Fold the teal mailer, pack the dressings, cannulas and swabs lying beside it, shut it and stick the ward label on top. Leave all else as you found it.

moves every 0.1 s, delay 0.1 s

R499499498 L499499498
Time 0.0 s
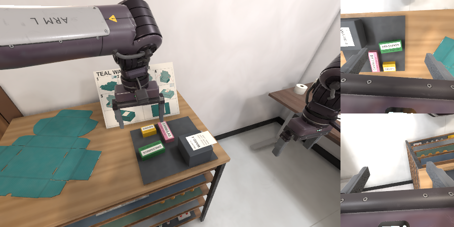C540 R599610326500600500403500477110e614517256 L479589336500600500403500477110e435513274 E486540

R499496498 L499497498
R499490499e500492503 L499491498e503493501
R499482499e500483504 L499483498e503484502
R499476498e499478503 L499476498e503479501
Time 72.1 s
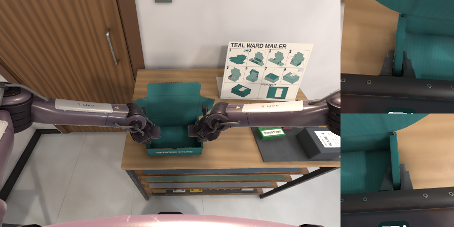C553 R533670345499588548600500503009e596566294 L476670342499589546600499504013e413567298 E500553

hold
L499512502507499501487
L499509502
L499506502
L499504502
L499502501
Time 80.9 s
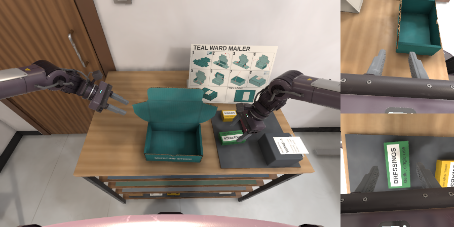C553 R572656335471596496487500599073e616552276 L455631349577564498497500400044e387548278 E500553

R500502499
R499512500
R499523500501500499500
R499528500
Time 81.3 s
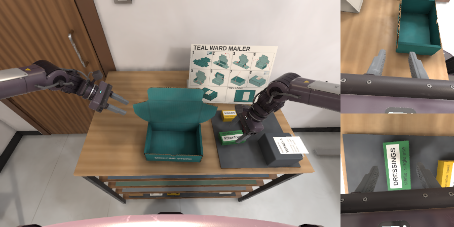C553 R572660335471596496487500599073e615553277 L455631349577564498497500400044e388548279 E500553

R499527499501500500475
R500516498
hold
hold
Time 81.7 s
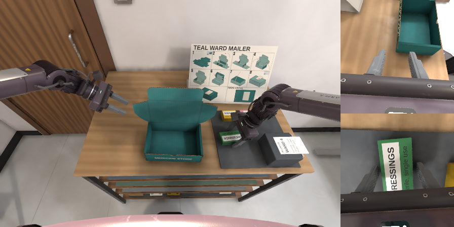C554 R571670335471596497487500599072e613558279 L455631349577564498497500400044e388548278 E500553

R500499499
hold
R500497499
R500484499500500500493
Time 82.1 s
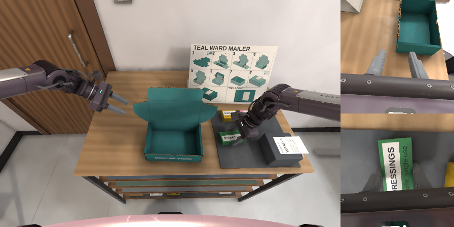C553 R572670335471596497487499599054e613558279 L455631349577564498497500400044e388548279 E500553

R500468499500501500504
R499456498500502500500e507479493
R498453497499504500500
R496463496499511500500
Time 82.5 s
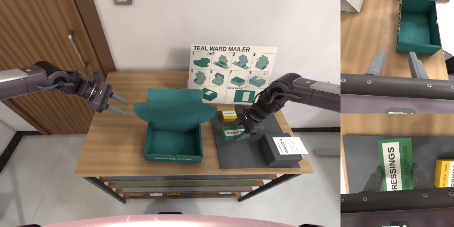C554 R571656335471596498490499599053e616554275 L455632349577564498497500400044e388549279 E500553

R494477495500520500500 L500500499
R492489494500527500500
R490496493500532501500
R490499492500534501500
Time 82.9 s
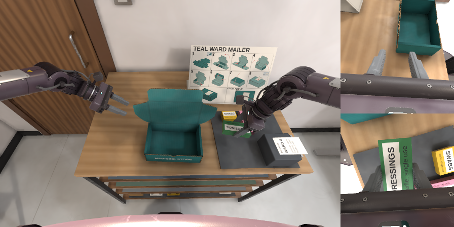C553 R568647333472596507523500597054e621551269 L456633349577564498497500400044e388549279 E500553

R490500492500534500500
R490500492501534500500
R491499492501534500500
R491499491500534500500e498500504 Le502501502
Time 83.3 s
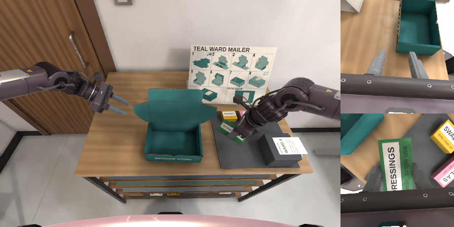C553 R564648330479596521569499572054e624554263 L456633349577564498497500400044e388549279 E500553

R492499491500534500500
R492499491500534500500
R490500491500533500500
R484500492500529500500
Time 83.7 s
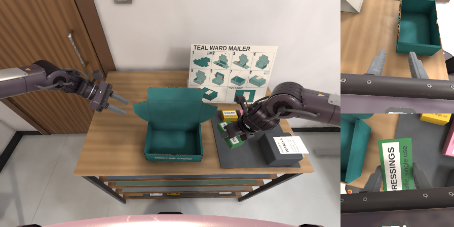C553 R560646326492596528596499528054e623553265 L456631349577564498497500400044e388547279 E500553

R475500494500523500500
R462502498500515500500e469502542
R450502501500507500500e459502546
R443502502e453503545
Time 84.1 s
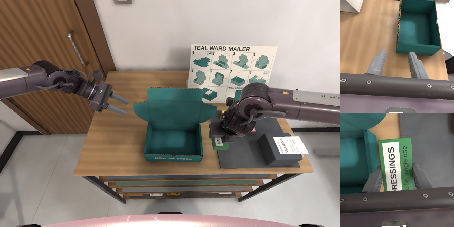C553 R547647325501595530600500498054e613554279 L456631349577564498497500400044e388548279 E500553

R442503502e448505539
R442502503
R442502503
R441502502e442503523
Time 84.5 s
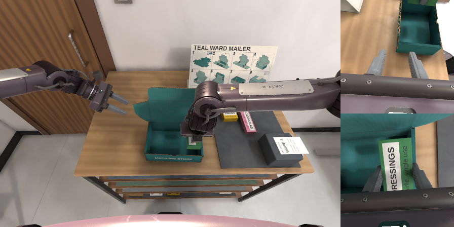C554 R524648327502596529600499497054e592556296 L456631349577564498497500400044e388547279 E500553

R442502502e440496518
R443501503e440498511
R446501502e445504505
R468501500e467505501
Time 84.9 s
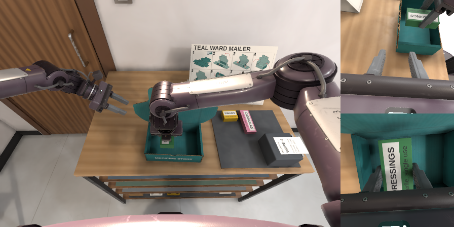C554 R495650329502596529600499497054e565556304 L456631349577564498497500400044e388547279 E500553

R491500499e490502500
hold
hold
R502499499
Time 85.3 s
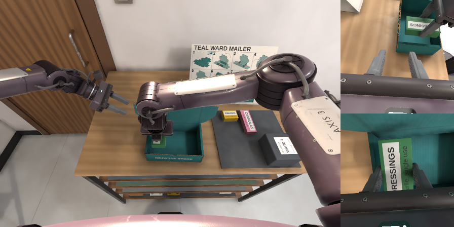C553 R490650329501596530600499497054e557557305 L456631349577564498497500400044e389547279 E500553

hold
R500510499
R501531499
R501541500
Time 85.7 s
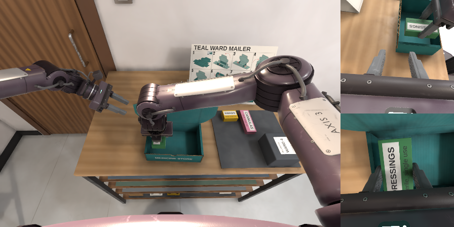C553 R489654329501596529600499498054e557558305 L456631349577564498497500400044e389547279 E500553

R502538500
R502529499
R501520498
R501511498500501501510
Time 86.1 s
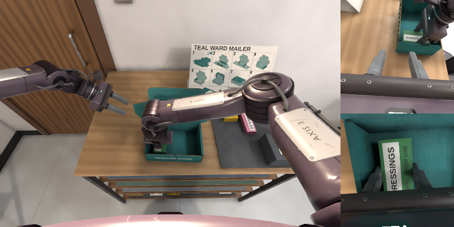C554 R490668329502596529600499497054e554567303 L456631349577564498497500400044e388547279 E500553

R501504499500501500505
R502501499500500500500
hold
hold
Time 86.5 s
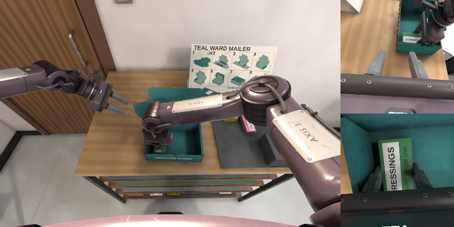C553 R490671329501596529600500497062e554569303 L456631349577564498497500400044e389547279 E500553

hold
R501491498
R501477498
R501463497
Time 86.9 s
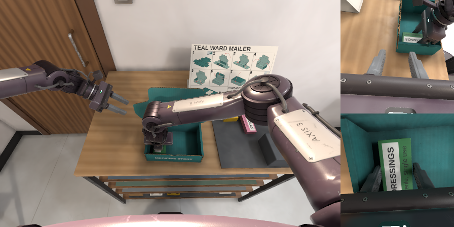C554 R490669329501596529600500497059e554568303 L456631349577564498497500400044e389547279 E500553

R503453493e507473504
R512455491500500500509
R525467492e524473502
R540481494e533474498 Le501502503
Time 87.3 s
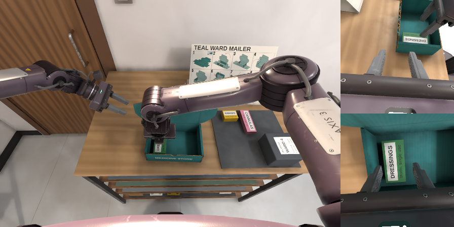C553 R493650326501595530600500497059e560558304 L456631349577564498497500400044e389547279 E500553

R553491496e545483494
R559497497e553491488
R560499497
R560499497
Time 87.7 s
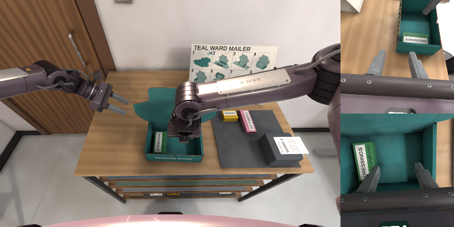C553 R516647325501596530600500497068e579549301 L456631349577564498497500400044e388547279 E500553

R559498497e555501471
R559498496
R559499497
R554499501500497500500
